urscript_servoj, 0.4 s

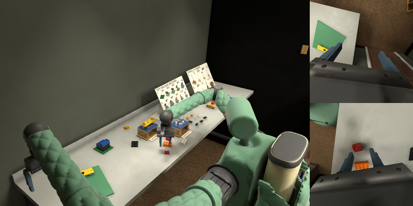R joints 101 43 -96 128 97 -86 139, 574 -89 66, 0 0 -100, 81 59 0, 48. L joints 12 113 1 100 115 -98 9, 563 696 318, 0 0 -100, 0 100 0, 110. Torso joints 496. Base. Camera -234 1013 1009, 57 -70 -43, -77 -64 2
servoj([1.7649, 0.7508, -1.6712, 2.2395, 1.6942, -1.5051, 2.4214]) # right
rq_move(145) # right
servoj([0.2010, 1.9782, 0.0145, 1.7395, 2.0048, -1.7107, 0.1629]) # left
rq_move(0) # left
set_torso([0.496])
set_base([0.000, 0.000, 0.0000])

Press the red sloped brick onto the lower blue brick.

servoj([1.7483, 0.7688, -1.6847, 2.2704, 1.6677, -1.5000, 2.4161]) # right
set_base([0.000, 0.000, -0.0003])
